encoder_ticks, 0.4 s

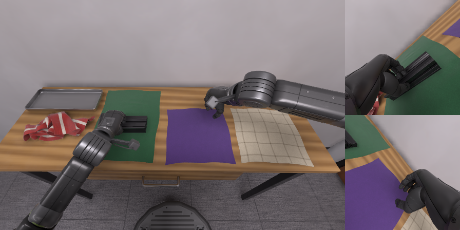R joints 79 53 -84 123 51 -67 56, 448 -148 933, 0 1 -100, 94 33 0, 27, tips 15 25 124, 21 68 125, 4 68 125, -13 68 121, -28 71 109. L joints 3 29 -22 132 -7 -70 33, 433 205 861, 37 9 -92, -93 5 -37, 20, tips 15 -28 125, 21 -63 126, 4 -63 126, -13 -59 121, -28 -59 109. Torso joints 294. Base. Head 0 50. Camera 87 0 1377, 61 0 -79, 0 -100 0
2950,2653,1093,3448,2630,1280,2686,27,15,25,124,21,68,125,4,68,125,-13,68,121,-28,71,109,2077,2377,1802,3546,1968,1248,2418,20,15,-28,125,21,-63,126,4,-63,126,-13,-59,121,-28,-59,109,294,0,0,2048,2048,2616

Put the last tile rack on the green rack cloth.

2950,2653,1093,3448,2630,1280,2686,27,15,26,124,21,67,125,4,68,125,-13,68,121,-28,71,109,2077,2377,1802,3546,1968,1247,2418,26,16,-25,125,21,-67,126,3,-66,126,-13,-63,121,-28,-63,109,294,0,0,2048,2049,2616
